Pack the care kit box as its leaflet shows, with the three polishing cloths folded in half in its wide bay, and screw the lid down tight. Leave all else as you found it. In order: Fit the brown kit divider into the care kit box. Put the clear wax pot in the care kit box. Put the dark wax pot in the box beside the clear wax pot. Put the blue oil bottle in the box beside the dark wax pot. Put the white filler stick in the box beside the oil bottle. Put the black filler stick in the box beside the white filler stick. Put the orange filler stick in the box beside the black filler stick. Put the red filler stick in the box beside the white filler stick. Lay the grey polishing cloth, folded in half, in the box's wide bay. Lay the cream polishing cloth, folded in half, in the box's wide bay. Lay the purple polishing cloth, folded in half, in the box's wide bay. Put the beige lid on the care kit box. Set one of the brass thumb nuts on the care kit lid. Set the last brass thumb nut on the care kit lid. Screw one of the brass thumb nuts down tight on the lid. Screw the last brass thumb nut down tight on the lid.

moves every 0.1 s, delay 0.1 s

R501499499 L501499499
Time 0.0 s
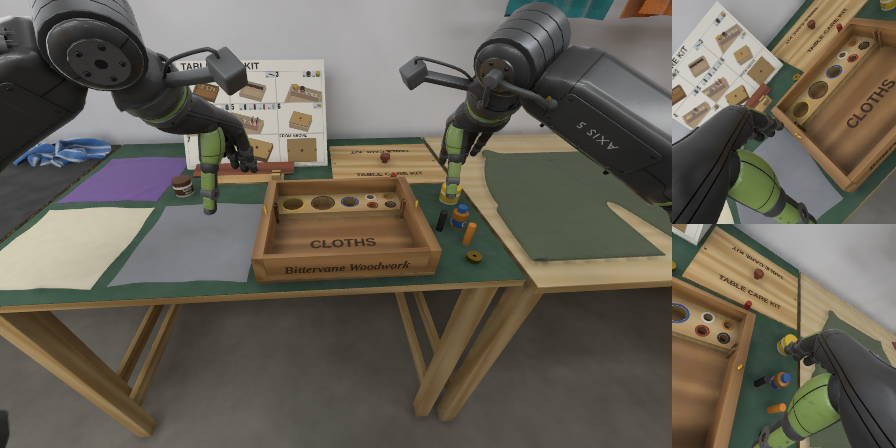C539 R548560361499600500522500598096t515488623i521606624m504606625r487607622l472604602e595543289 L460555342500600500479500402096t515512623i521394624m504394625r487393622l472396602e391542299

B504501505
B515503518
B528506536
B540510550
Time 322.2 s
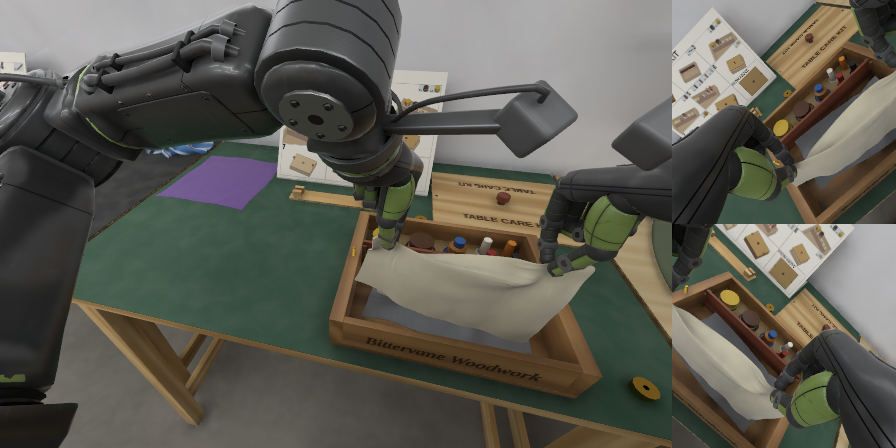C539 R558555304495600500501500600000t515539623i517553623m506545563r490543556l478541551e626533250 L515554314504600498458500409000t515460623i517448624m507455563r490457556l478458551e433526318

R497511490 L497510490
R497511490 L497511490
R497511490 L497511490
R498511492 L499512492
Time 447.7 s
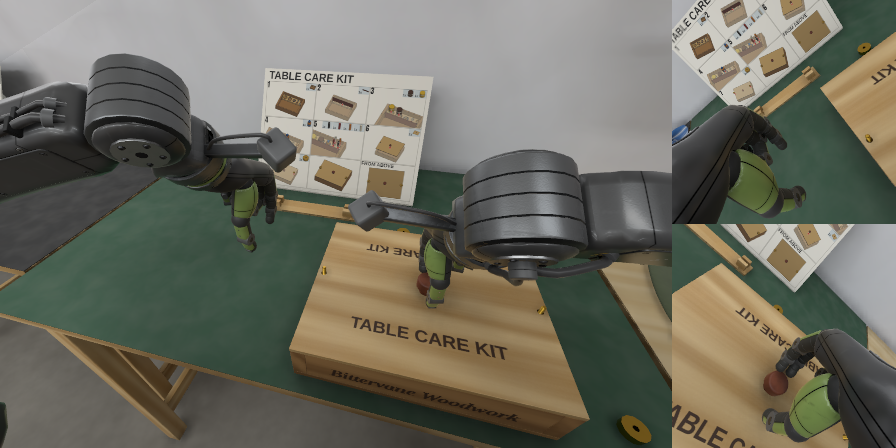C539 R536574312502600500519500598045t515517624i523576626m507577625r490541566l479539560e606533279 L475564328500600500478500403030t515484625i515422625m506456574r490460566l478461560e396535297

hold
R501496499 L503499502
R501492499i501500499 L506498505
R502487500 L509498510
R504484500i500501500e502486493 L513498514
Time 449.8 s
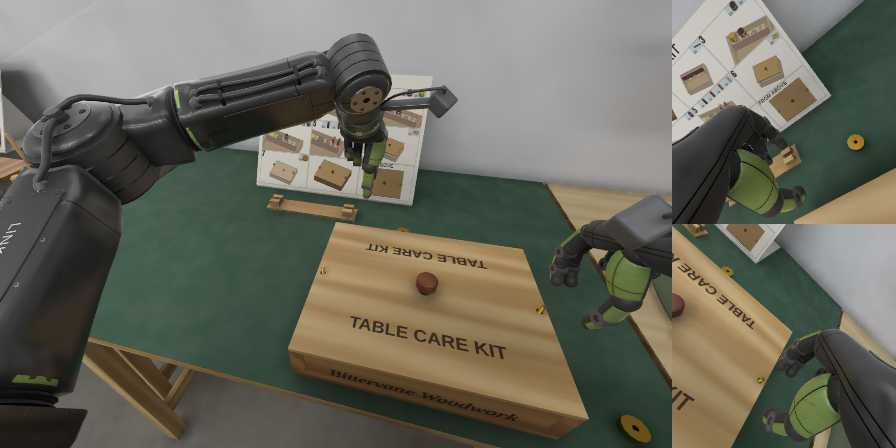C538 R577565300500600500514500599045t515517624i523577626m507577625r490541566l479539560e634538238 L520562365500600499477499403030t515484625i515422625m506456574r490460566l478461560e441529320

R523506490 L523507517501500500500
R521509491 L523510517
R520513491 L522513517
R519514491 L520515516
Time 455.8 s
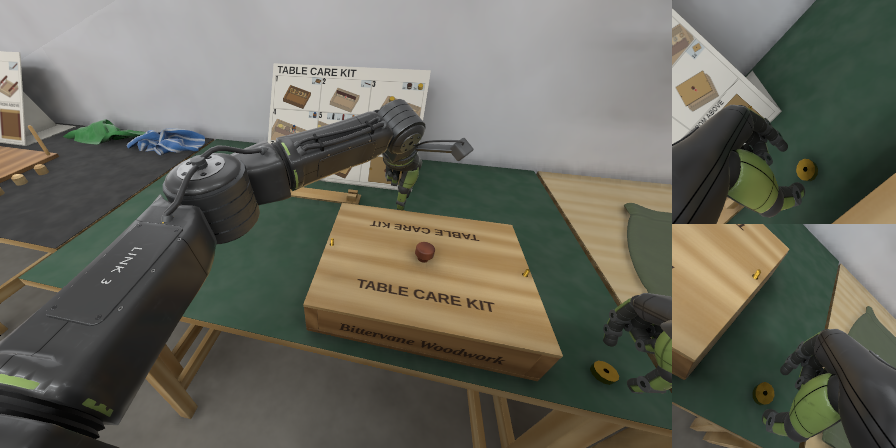C539 R596592298500600500522500598027t515517624i515575625m506543574r490540566l479539559e636555214 L540590389499600500461500408025t515481624i515425626m506457574r490460566l478461559e466549326

R498508499t500499500i500503500m500500501r500500501l500500501 L498510500
R499508499 L498511499500501500500
R499507499 L499510499
R499506499 L499509500
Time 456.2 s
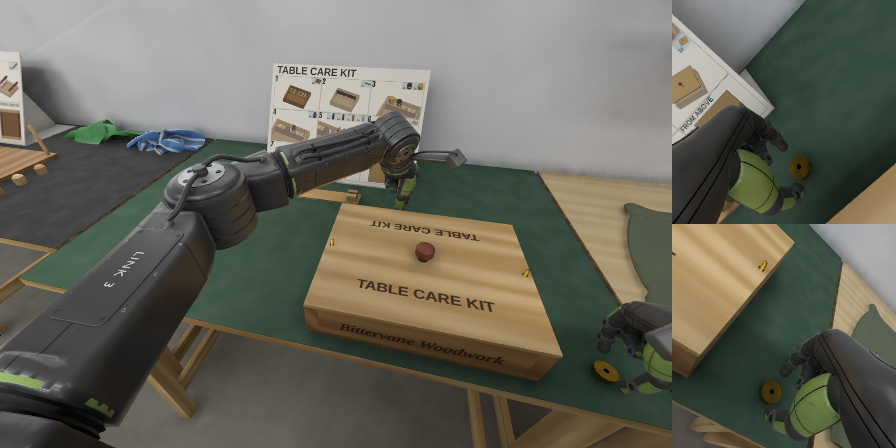C539 R596596298500600500522500598024t515520624i515574625m506543574r490540566l478539560e636555214 L540595389500600500459500409025t515481624i515425626m506457574r490460566l478461559e465552326

R499506499 L499509499
R499505500 L499507499
R499503500 L499504499
R499501499 L499502500
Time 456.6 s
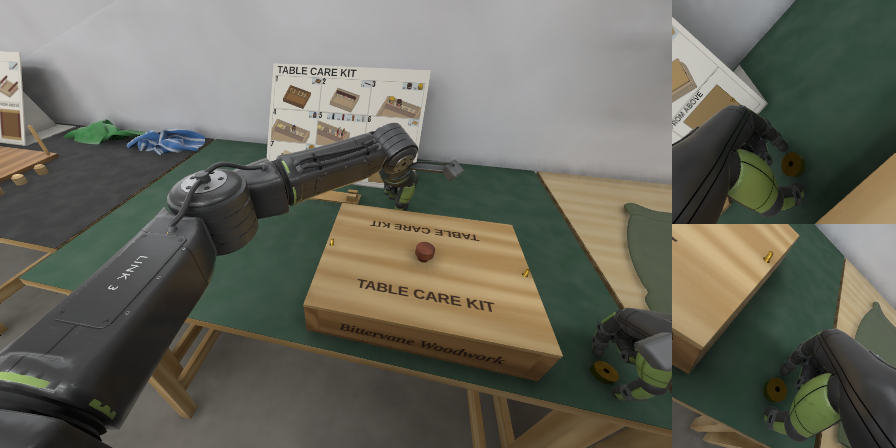C539 R596599298500600500522500598025t515519624i515575625m506543575r490541566l478539560e636555213 L540599389500600500458500409025t515481624i515425626m506457574r490460566l478461559e465554326

R499500499
hold
hold
L499499499
L499497499
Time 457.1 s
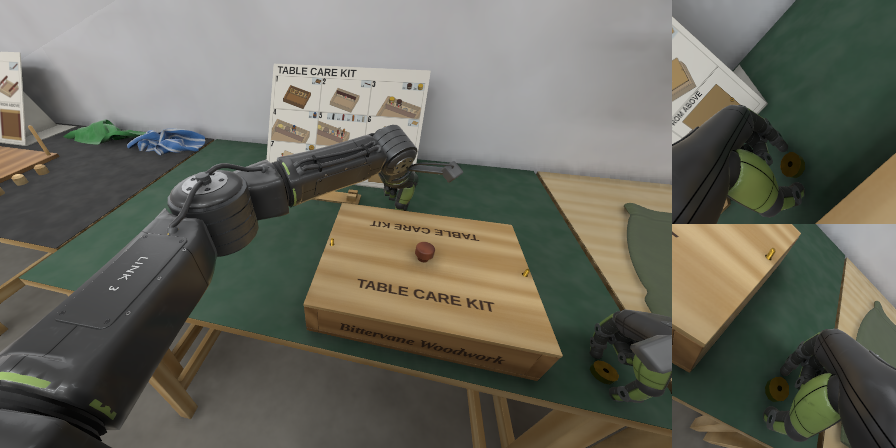C539 R596599299500600500522500598025t515519624i515575625m506543575r490541566l478539560e636555213 L540599389500600500458500409025t515481624i515425626m506457574r490460566l478461559e465555327

R499498501 L500497498i500499499
L501497498
hold
hold
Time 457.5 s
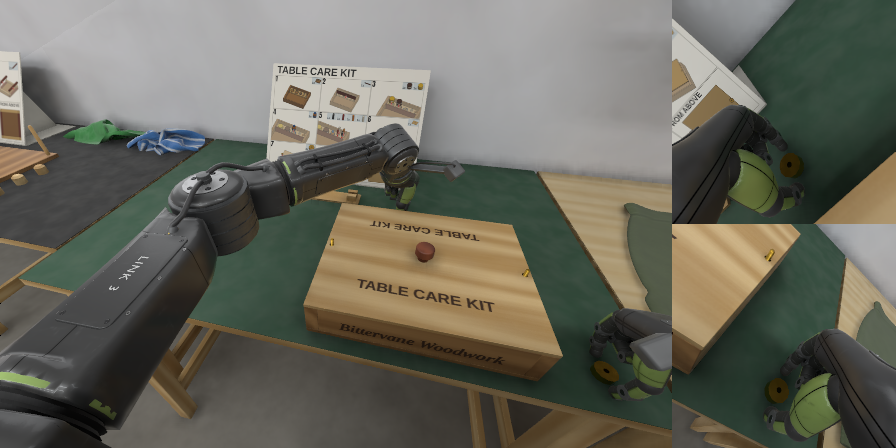C539 R596599299500600500522500598025t515519624i515575625m506543575r490541566l478539560e636555214 L541599389500600500458500409025t515481624i515425625m506457574r490460566l478461559e465554326

Li500500501
L499499499
Rt500505500i500496500 Lt500495500i500504500
Li500505500
Li500505500
Rt500504500i500496500 Lt500496500i500504500
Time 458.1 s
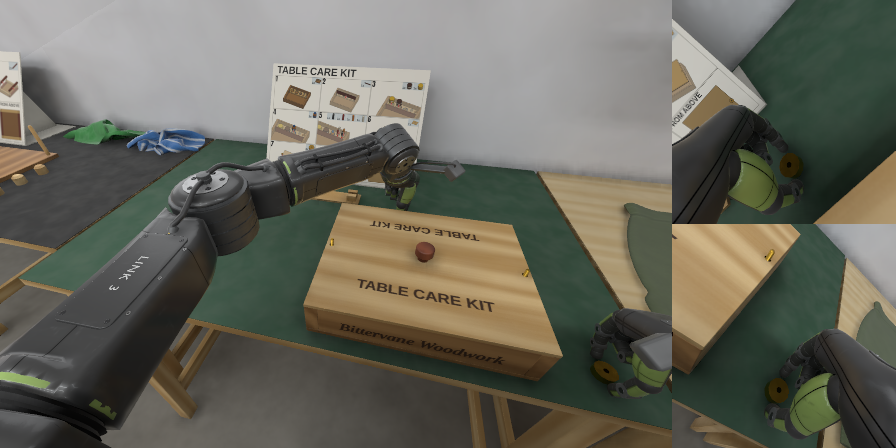C539 R596599299500600500522500598019t515523624i515572625m506543575r490541566l478539560e636555214 L541599389500600500458500409020t515477624i515427625m506457574r490460566l478461559e465554326

Lt500497500i500505500
Rt500503500i500496500 Lt500497500i500505500
Rt500503500i499496500 Lt500496500i500505500
Rt500503500 Li500505500
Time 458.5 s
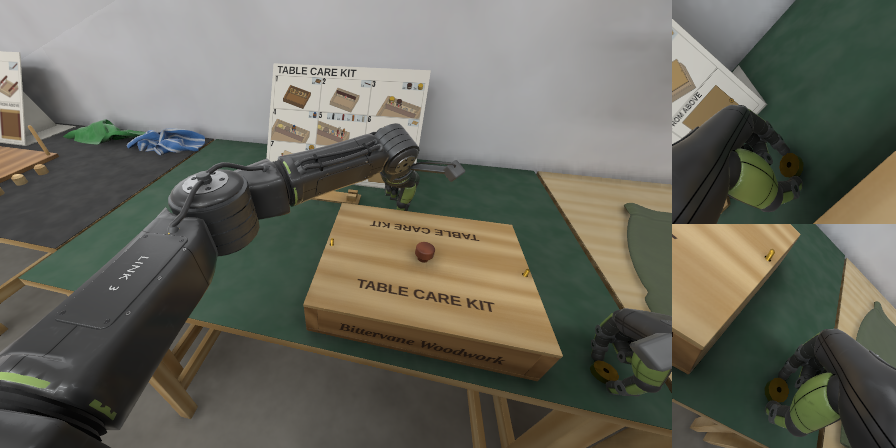C539 R596599299500600500522500598015t515526624i516568625m506543575r490541566l478539560e636555214 L541599389500600500458500409014t515474624i516432626m506457574r490460566l478461559e465554326

Rt500504500i500496500 Lt500496500i500505500
Rt500499500i500495500 Lt500498499i500503499
Rt500503499i501497499m500500499r500500499l501500499 Lt500494499i500507498m500500499r500500499l501499499
Rt500507498i501493498m500500497r500500497l501500498 Lt501490497i501511496m501500497r500500497l501499497
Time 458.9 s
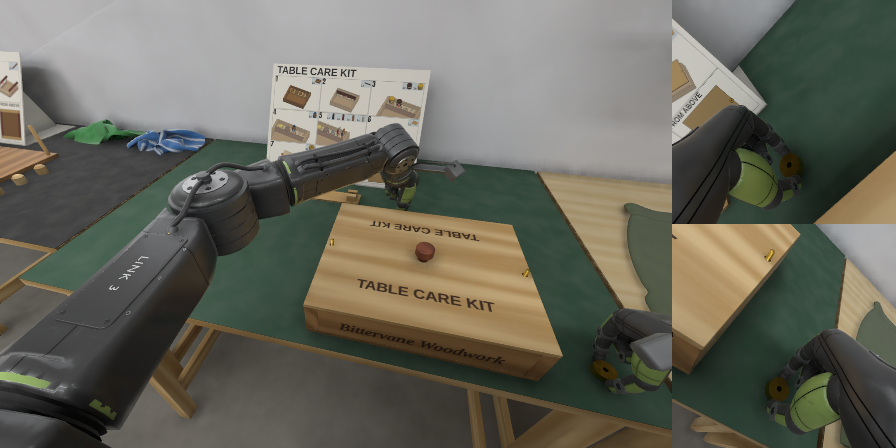C539 R596599299500600500522500598013t515526624i515565626m506543575r490541566l478539560e636555214 L541599389500600500458500409012t515473624i516434626m506457574r490460566l478461559e465554326

Rt501513497i502491497l501500497 Lt501489497
Rm500500497r500500497 Lt501488497i502511497m500500497r500500497
Ri501490497m500500497r500500497l501500497 Lm500500497r500500497l500500498
Rm500500497r500500497 Lm500500497l500500498
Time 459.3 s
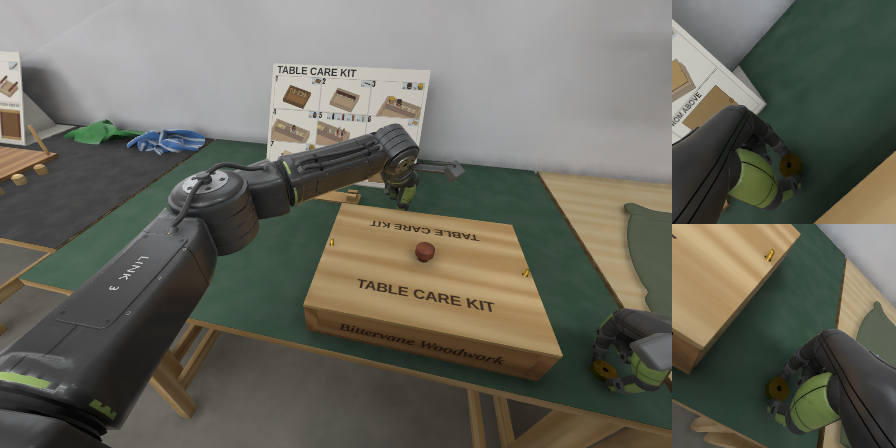C539 R596599299500600500522500598011t515529624i516565625m506543571r490540563l479539557e636555214 L541599389500600500458500409011t515472624i516436625m506456571r490460563l479460556e465554326

Rm500500497r500500497l500500498 Li501511497m500500497r500500497l501499498
Rm500500497r500500497l500500498 Lm500500497r500500497l501499498
hold
Rm500500497r500501497l500501498 Lt500489497m500500497r500499497l500500498
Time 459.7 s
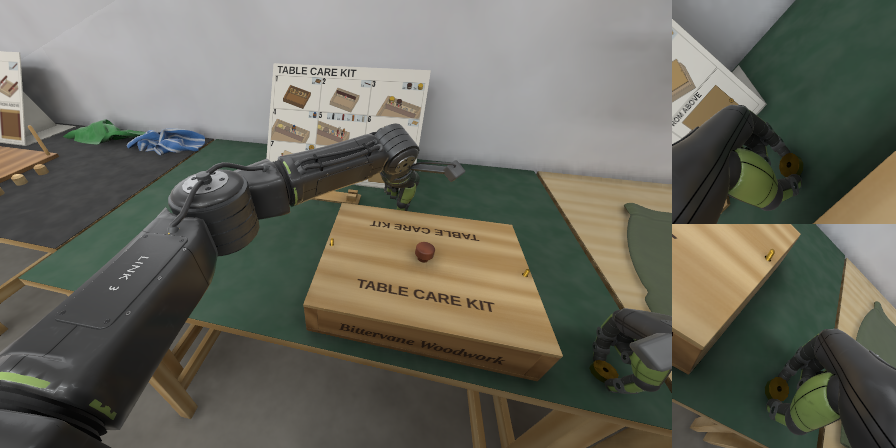C539 R596599299500600500522500598011t515528624i515565625m507543568r490540560l479539554e636555213 L541599389500600500458500409011t515472624i515435625m507456567r490460559l479460554e465554326

hold
Rm500500497l500501498 L499498499
R499497499 L499496499m500499498r499499499l500499499
R499495499m500501498r499501499l500501499 L499492499
R499492499 L499488499
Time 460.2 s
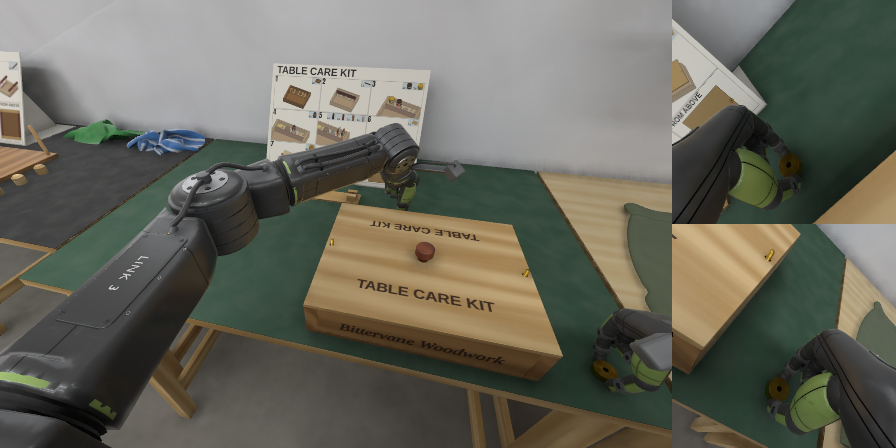C539 R596599299500600500522500598011t515528624i515565625m507544564r490541557l479540552e636555213 L541599389500600500458500409011t515471624i515435625m507456564r490459557l479459552e465554326

R498489499 L499485499r500498499l500499499e501490499
R499485500m500501499r500501499l500501499 L499480499e503486499
R499483500 L499477500
R499482499 L499475499
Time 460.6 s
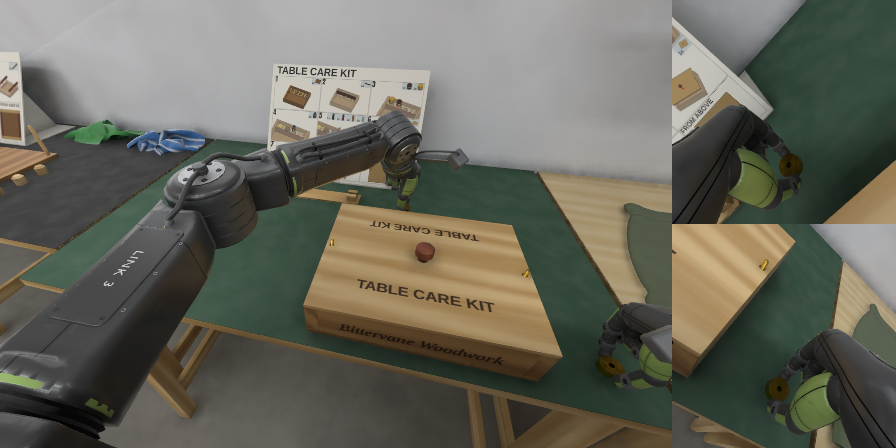C539 R592596295500600500523500597011t515528624i515565625m507545563r490542556l478541551e632556210 L538594385500600500458500409011t515471624i515435625m507455563r490457556l478458551e462551323

R499481499 L498473499
R499480500 L497473497
R499480500 L494474494
R498481501 L489478490
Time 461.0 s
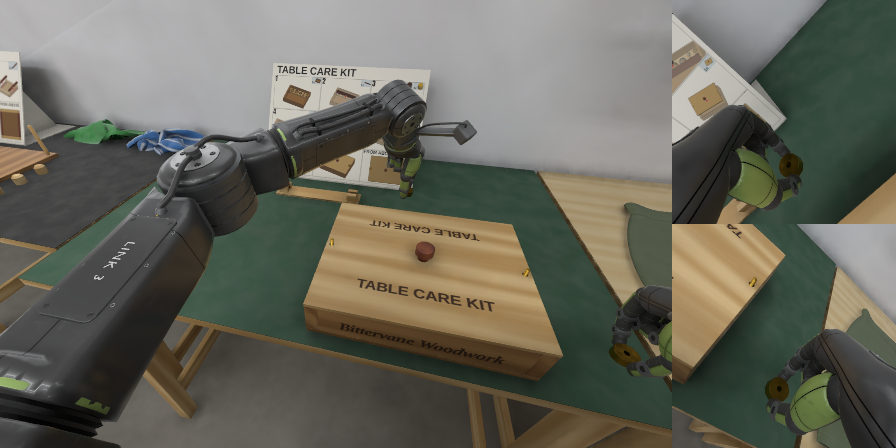C539 R596587299500600500522500598012t515528624i515565625m507545562r490543556l478542551e637554216 L540581388500600500458500409011t515471624i515435625m507455563r490457556l478458551e466545325

R497481502 L485483486
R495482505 L482490484
R494484508 L481493482
R493486510 L481495481e474494500
